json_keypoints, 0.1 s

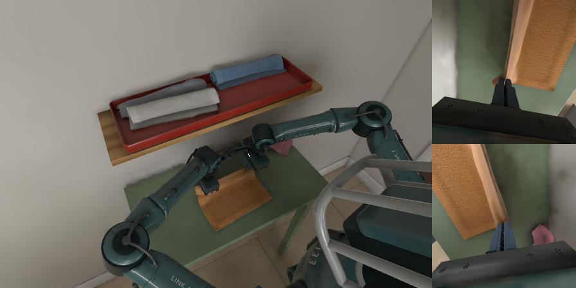R 505 -31 88, 22 0 -97, 97 1 22, 4. L 500 153 85, 22 1 -98, -98 1 -22, 3. Base. Camera 53 316 836, 60 -29 -75, -44 -90 -1
{"right": {"points": [477.8, -31.3, 204.8, 493.0, -31.2, 85.2, 516.0, -31.0, 90.4]}, "left": {"points": [473.6, 152.2, 202.2, 488.6, 153.2, 82.6, 511.3, 153.0, 87.7]}, "base": [0.0, 0.0, 0.000]}

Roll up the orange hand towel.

{"right": {"points": [511.1, -32.7, 189.2, 519.8, -32.5, 68.9, 543.4, -32.3, 73.0]}, "left": {"points": [507.6, 153.0, 187.6, 516.3, 154.1, 67.3, 539.1, 153.9, 71.2]}}
